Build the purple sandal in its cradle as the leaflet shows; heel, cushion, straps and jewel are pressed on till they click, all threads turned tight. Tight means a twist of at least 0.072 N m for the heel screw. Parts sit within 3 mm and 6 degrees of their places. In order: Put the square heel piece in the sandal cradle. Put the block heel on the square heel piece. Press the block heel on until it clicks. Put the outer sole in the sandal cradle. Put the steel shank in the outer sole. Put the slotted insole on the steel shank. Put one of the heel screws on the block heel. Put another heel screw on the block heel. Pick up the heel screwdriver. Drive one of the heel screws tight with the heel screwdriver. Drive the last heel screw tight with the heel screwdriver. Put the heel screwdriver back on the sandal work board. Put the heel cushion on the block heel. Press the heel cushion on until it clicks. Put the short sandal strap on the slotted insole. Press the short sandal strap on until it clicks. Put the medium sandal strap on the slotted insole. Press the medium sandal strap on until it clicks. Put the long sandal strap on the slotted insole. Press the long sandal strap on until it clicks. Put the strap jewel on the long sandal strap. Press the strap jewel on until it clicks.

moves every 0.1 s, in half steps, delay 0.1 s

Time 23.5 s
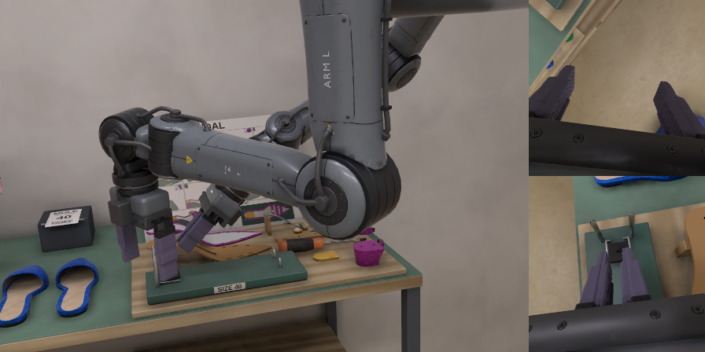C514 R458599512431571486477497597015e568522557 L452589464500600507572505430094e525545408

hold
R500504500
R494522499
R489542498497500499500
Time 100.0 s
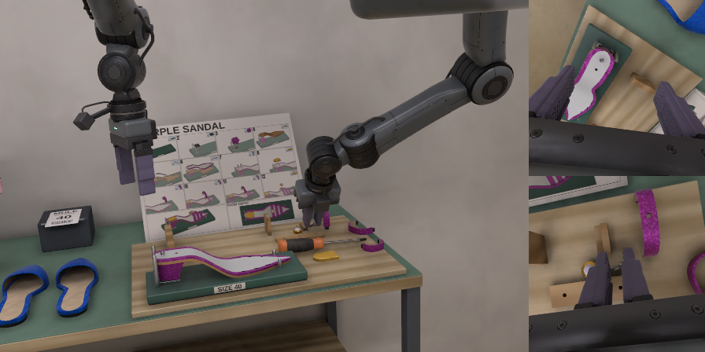C514 R523613578487585551597500524017e613531550 L439569512500600500446500584094e447463448

R437484457492434495500
R427492449492424495500
R420500444496418500500e474500507
R420508444499416506500e466496514
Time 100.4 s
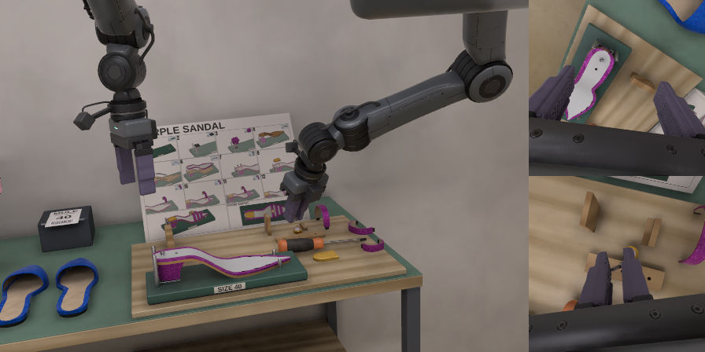C514 R510608569469588536575499566017e612530552 L439569512500600500446500584094e447463448

R430516445502424506500e461494520
R439520456503434508500e459496517
R455526467502452506500
R472532478500468504500
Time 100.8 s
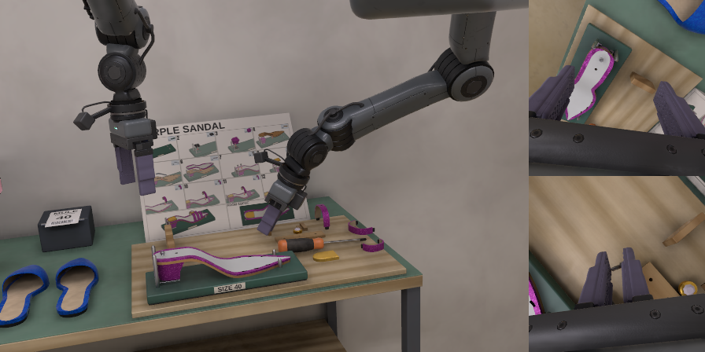C514 R494611558451586514527500596017e604529555 L439569512500600500446500584094e447463448

R487532487499484503500
R496526498
R501516502
hold
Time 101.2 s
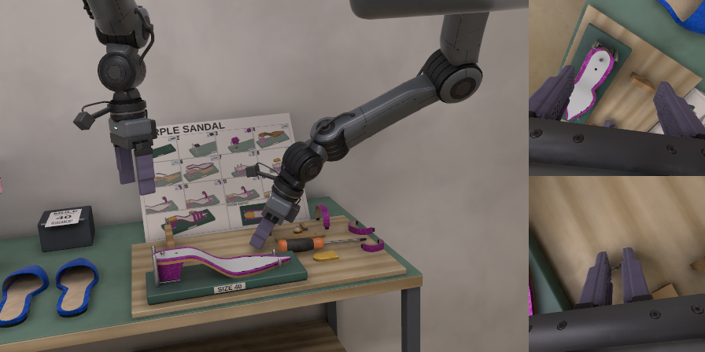C514 R491618555448585506513500599017e599530554 L439569512500600500446500584094e447463448

hold
R500500500
R500500500500500500506
hold
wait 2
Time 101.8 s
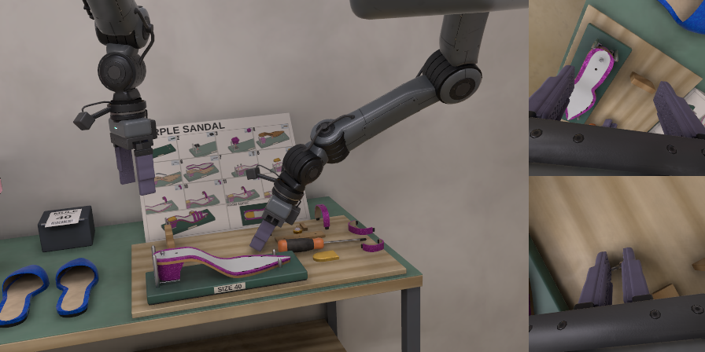C514 R491619555448585506513500599017e599530554 L439569512500600500446500584094e447463448

hold
hold
R500486500498506497521
R501472502493518493500
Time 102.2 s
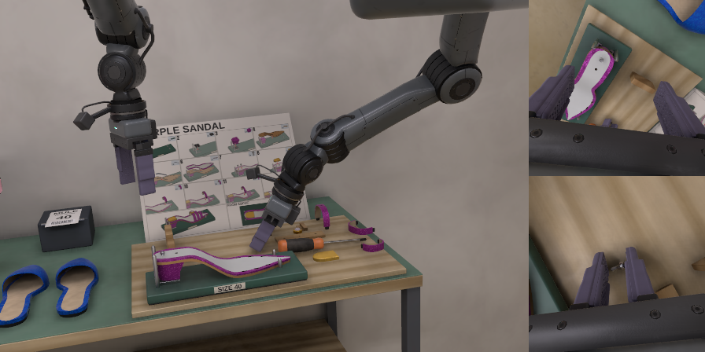C514 R491618555448585507513500599030e599530554 L439569512500600500446500584094e447463448

R500476504483536487500
R502486506475552480500
R503486508470568474500e458526456
R502484511467580471500e442530442
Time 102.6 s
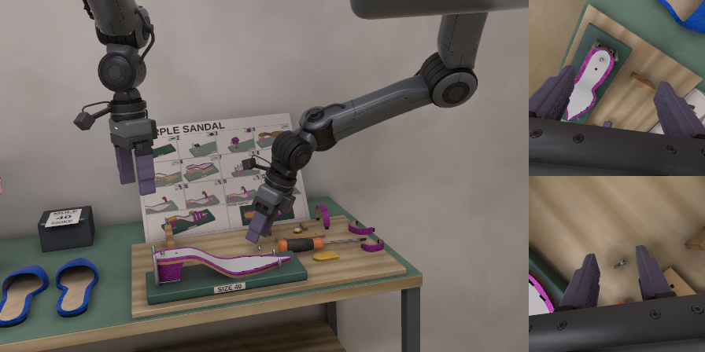C514 R491613557461592508545511589044e596532552 L439569512500600500446500584094e447463448

R503484508474584469500e429526436
R503482508481584470500e422518433
R505486504485574472500e429510441
R505488504489562476500e439504453
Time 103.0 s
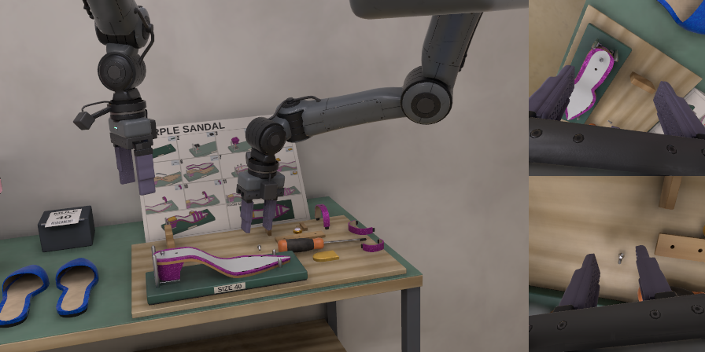C514 R491609559487599506590509542044e582537538 L439569512500600500446500584094e447463448

R502492503494544483500
R501494502496526490500
R501498502498512494500
R500500500
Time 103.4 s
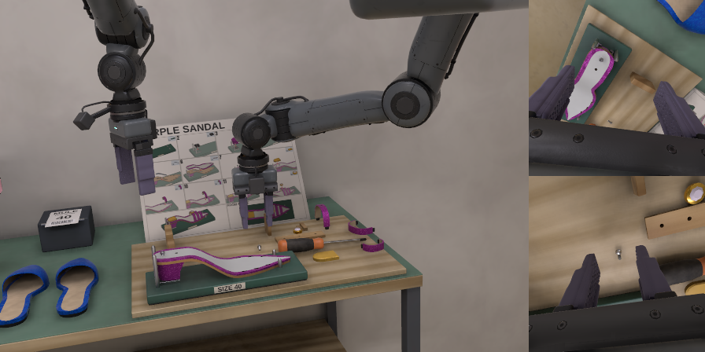C514 R492608559499600503599500514044e572538531 L439569512500600500446500584094e447463448

hold
hold
R500520500500502500471
R500538500500504500500
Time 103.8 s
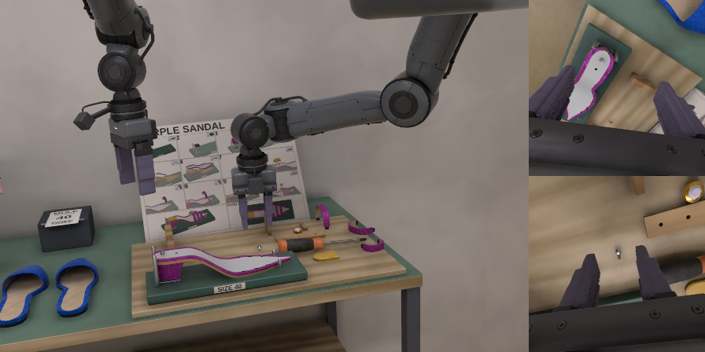C514 R492608559500600503599500513044e571537531 L439569512500600500446500584094e447463448

R501546502501506502500
R500544500499506503500
R502538499500504500500
R500528500500502500500
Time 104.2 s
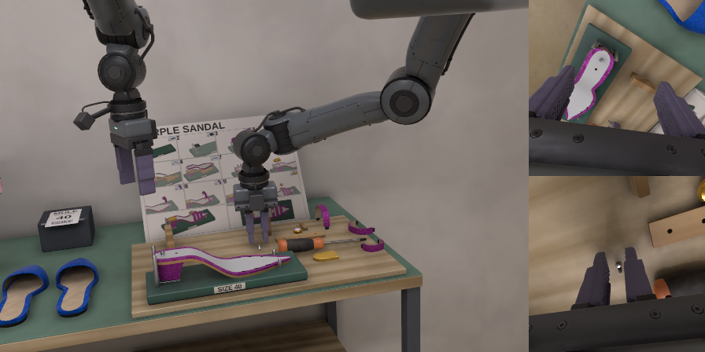C514 R492618559500600503600500509015e571536534 L439569512500600500446500584094e447463448

R498514501
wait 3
R503504501500500500485
hold
hold
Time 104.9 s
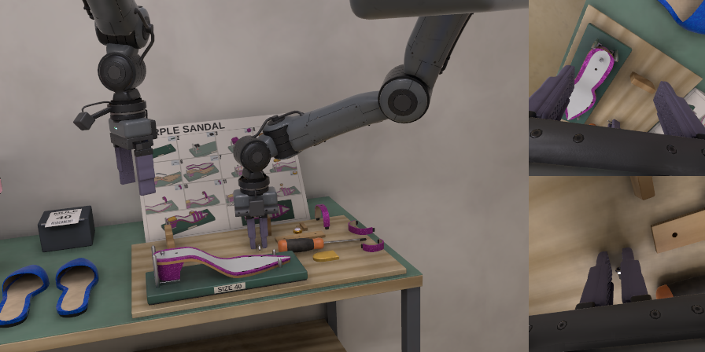C514 R492620559500600503600500509015e570536535 L439569512500600500446500584094e447463448

hold
hold
hold
hold
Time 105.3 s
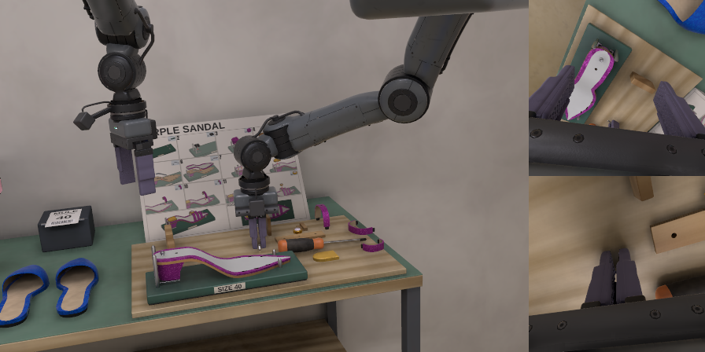C514 R492620559500600503600500509008e571536535 L439569512500600500446500584094e447463448

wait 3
R497474495502496503500
R491448489505490508500
R475444476511476521500
R458452460515462535500
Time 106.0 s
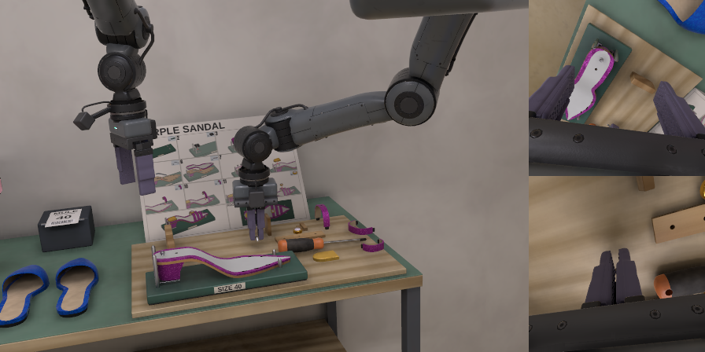C514 R490613558494600506599505515008e573537534 L439569512500600500446500584094e447463448

R449458445519452545500
R442458435519446549500e569490549
R443460429520444551500e556484547
R442462428524444553500e541480545
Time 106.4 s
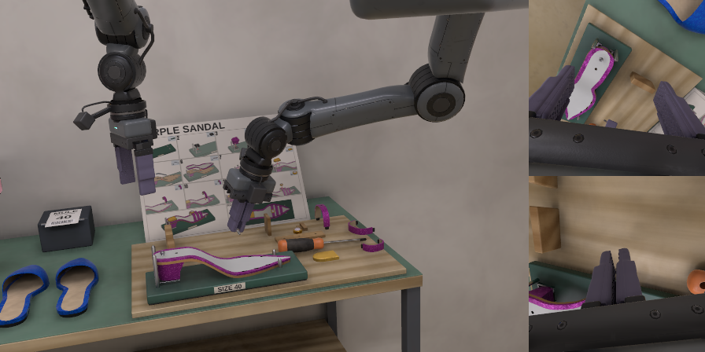C514 R479604545458590511580531552008e587537541 L439569512500600500446500584094e447463448

R440464431531448553500e521484534
R442464435540456553500e503494512
R445464435548464553500
R448468436551468555500
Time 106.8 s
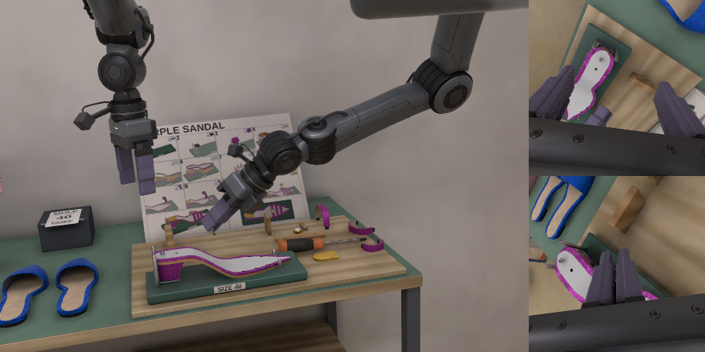C514 R466596529424564509540536584008e592534548 L439569512500600500446500584094e447463448

R448472436553470554500
R451476441550474549500
R461488449540478541500
R473502461530484528500
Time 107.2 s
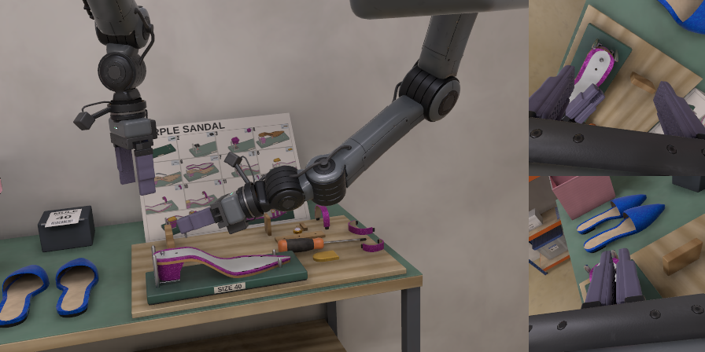C514 R455590515404527507510510599008e583536541 L439569512500600500446500584094e447463448

R486518478517490515500
R496528493
R501522502
hold
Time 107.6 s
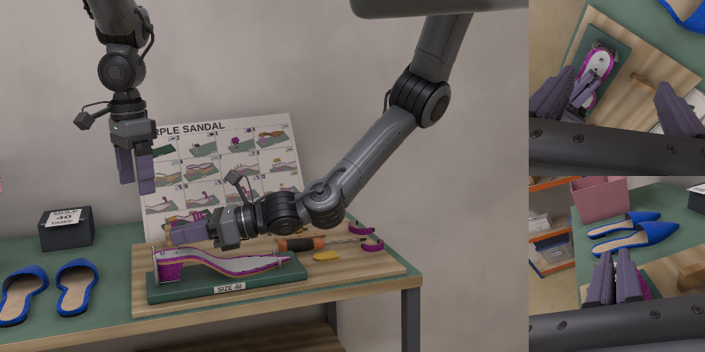C514 R453594511401516503503500600008e577538533 L439569512500600500446500584094e447463448

hold
hold
R497504499
R496508498
R497508499
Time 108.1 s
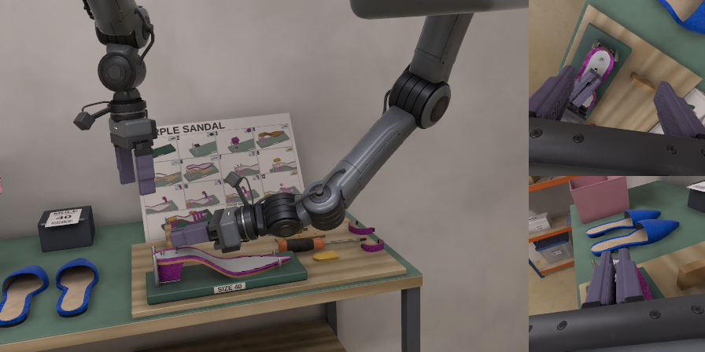C514 R453595511401517504504500600008e576538532 L439569512500600500446500584094e447463448

R500508500
hold
hold
hold
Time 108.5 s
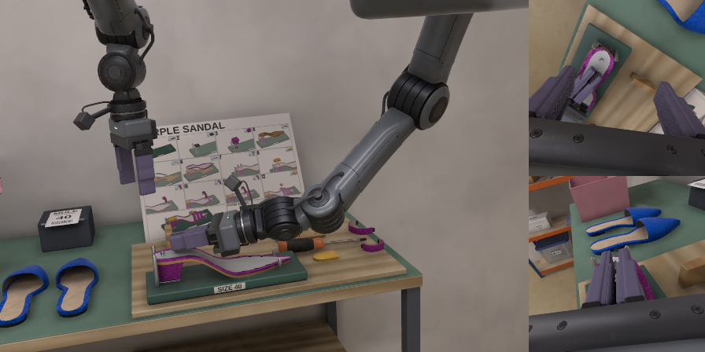C514 R452597511401517504504500600008e576538531 L439569512500600500446500584094e447463448

R500504500
R499506498
R499506498
R499510498
hold
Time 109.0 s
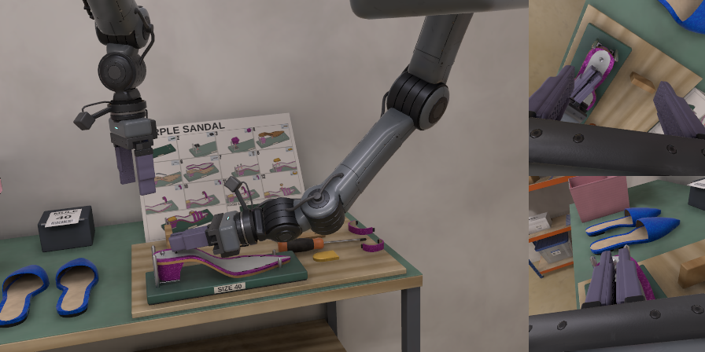C514 R452597511401516504504500600008e575538530 L439569512500600500446500584094e447463448

hold
R501504497
R501498497
R499502498
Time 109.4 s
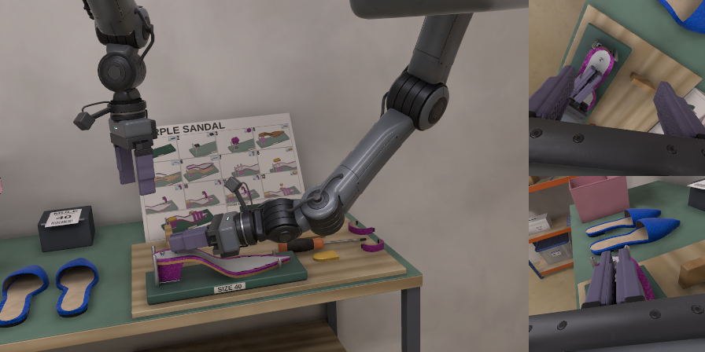C514 R452597511401516504504500600008e575539530 L439569512500600500446500584094e447463448

R497506499
hold
hold
R500502500
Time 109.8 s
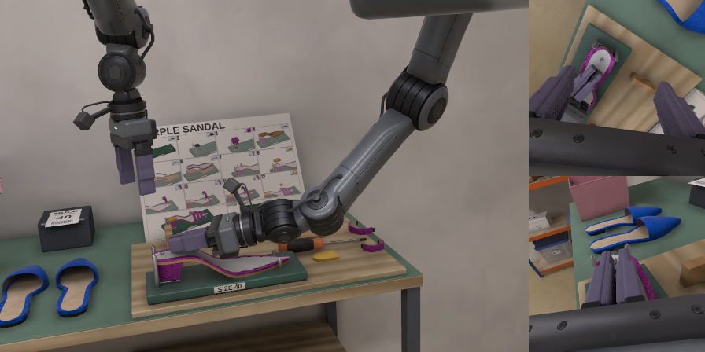C514 R452598511401517504504500600008e575539530 L439569512500600500446500584094e447463448

R500504500
hold
hold
hold
R499500498500500500510
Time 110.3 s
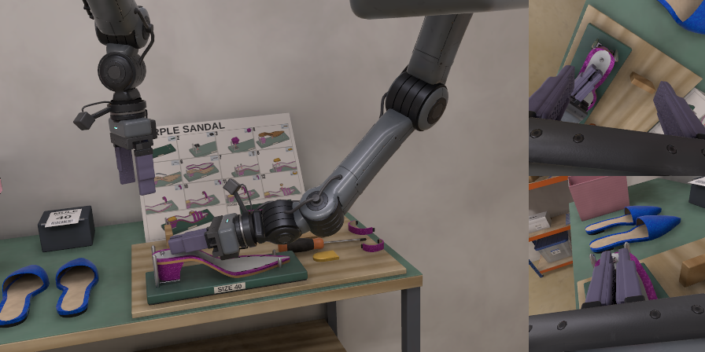C514 R452598511401517504504500600007e574539530 L439569512500600500446500584094e447463448

R499500498500500500508
hold
R500500500
R503492501
R506476501
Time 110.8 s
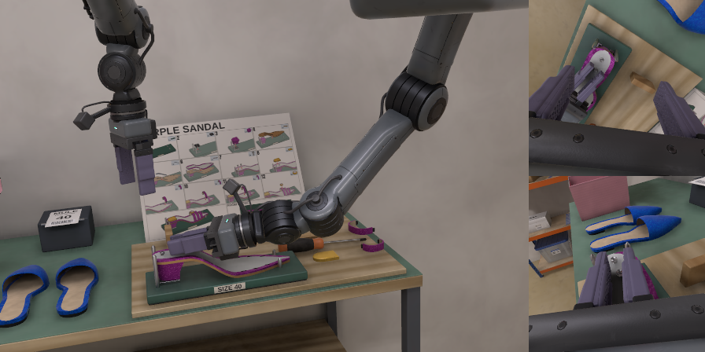C514 R452598511401517504504500600017e574539529 L439569512500600500446500584094e447463448

R517460501
R533448500
R539450499
R531462500
